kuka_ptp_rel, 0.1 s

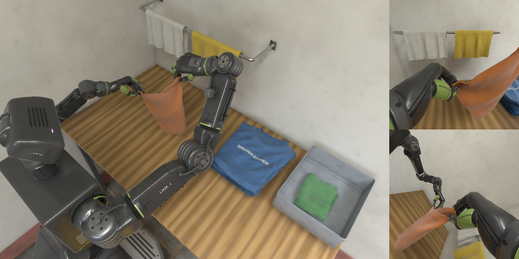R joints 98 12 -34 43 111 -101 -69, 540 -39 1312, 13 51 -85, -42 81 42, 0, tips 19 44 123, 20 59 126, 4 54 124, -12 52 121, -27 55 109. L joints 27 48 -10 127 46 -59 60, 519 203 1111, 44 -60 -67, -89 -20 -41, 0, tips 17 -42 123, 21 -58 125, 4 -56 124, -12 -52 122, -27 -54 109. Torso joints 435. Base. Camera 4 -577 1924, 48 43 -76, 66 -75 0

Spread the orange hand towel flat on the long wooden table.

R: PTP_REL {A1 -1.05, A2 0.62, A3 -0.27, A4 1.20, A5 -0.29, A6 -0.94, A7 -1.96}
L: PTP_REL {A1 2.23, A2 0.76, A3 -1.45, A4 -0.73, A5 -0.05, A6 -1.18, A7 -1.88}
L: GRIP(0.5)
